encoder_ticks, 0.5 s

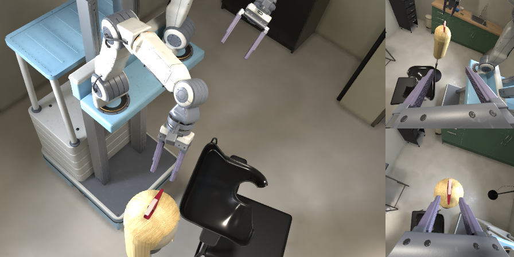R joints 10 10 82 153 -76 68, 687 -368 1434, 12 -47 -87, -97 -26 0, 46. L joints 18 -4 97 50 101 103, 578 89 1501, 2 -78 -62, -90 -29 34, 80. Torso joints 903. Camera 971 -756 2377, -28 48 -83, 76 64 12
2166,2160,2982,3791,1178,2827,46,2251,2008,3148,2614,3196,3215,80,903

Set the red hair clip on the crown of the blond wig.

done
